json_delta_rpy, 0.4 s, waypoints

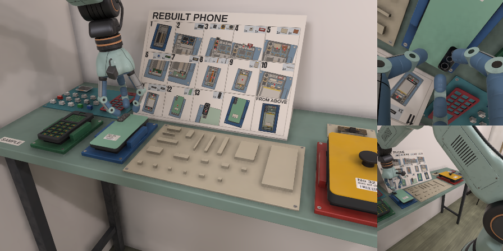R 543 109 60, 1 -13 -99, -8 99 -13, 36, tips 0 -27 146, 22 13 147, -22 13 146. Camera -39 -345 397, 79 38 -48, 42 -91 -2

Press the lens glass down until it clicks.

{"arm": {"position": {"x": -26.1, "y": -10.7, "z": 49.7}, "rotation": {"roll": 2.0, "pitch": 0.4, "yaw": 0.0}, "grip": 0.32, "thumb": {"thumb_x": 0.0, "thumb_y": -4.5, "thumb_z": -0.1}, "index": {"index_x": 4.8, "index_y": 2.3, "index_z": -0.3}, "middle": {"middle_x": -5.3, "middle_y": 2.8, "middle_z": -0.3}}}
